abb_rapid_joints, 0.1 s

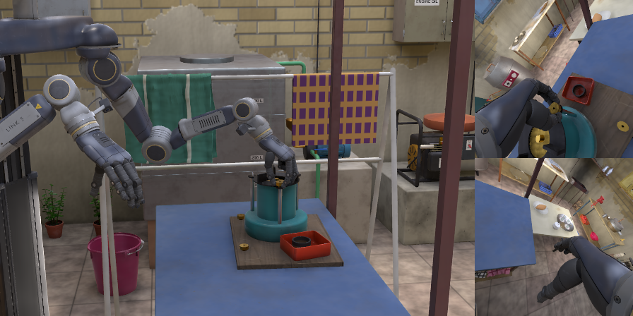R joints 54 56 -66 120 39 -98 40, 463 -204 331, 0 0 -100, 100 0 0, 96, tips 15 -12 123, 21 106 124, 4 106 125, -13 107 122, -28 104 102. L joints 55 37 -36 80 28 -74 -9, 548 425 200, -1 0 -100, -99 -12 1, 18, tips 15 -30 124, 24 -62 125, 6 -64 125, -9 -40 59, -21 -40 54. Torso joints 715. Base. Camera 1268 -1162 735, -46 85 -26, 88 48 -1
T_ROB_R: MoveAbsJ [54.2,56.4,-66.1,119.7,39.4,-98.2,40.4], vmax, fine, tool0;
T_ROB_R: g_MoveTo 96.0;
T_ROB_R: Set_thumb [14.9,-12.0,123.1];
T_ROB_R: Set_index [21.1,105.6,124.2];
T_ROB_R: Set_middle [3.9,106.3,125.3];
T_ROB_R: Set_ring [-12.5,106.7,121.6];
T_ROB_R: Set_little [-28.2,104.3,102.2];
T_ROB_L: MoveAbsJ [54.9,37.3,-36.2,80.4,28.1,-74.2,-9.5], vmax, fine, tool0;
T_ROB_L: g_MoveTo 17.6;
T_ROB_L: Set_thumb [15.0,-30.4,124.0];
T_ROB_L: Set_index [23.7,-61.9,125.4];
T_ROB_L: Set_middle [5.8,-64.2,125.2];
T_ROB_L: Set_ring [-9.4,-39.8,59.0];
T_ROB_L: Set_little [-20.9,-39.6,53.9];
Set_torso [714.9];
Set_base [0.0,0.0,0.0];

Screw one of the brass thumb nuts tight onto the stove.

T_ROB_R: MoveAbsJ [54.2,56.5,-66.0,119.7,39.5,-98.2,40.4], vmax, fine, tool0;
T_ROB_L: MoveAbsJ [56.4,44.0,-35.8,69.4,49.1,-78.1,-40.9], vmax, fine, tool0;
T_ROB_L: g_MoveTo 2.6;
T_ROB_L: Set_thumb [15.9,-40.0,121.9];
T_ROB_L: Set_index [22.9,-57.4,124.1];
T_ROB_L: Set_middle [5.8,-58.7,123.5];
T_ROB_L: Set_ring [-9.4,-40.9,57.4];
T_ROB_L: Set_little [-20.7,-39.8,52.2];
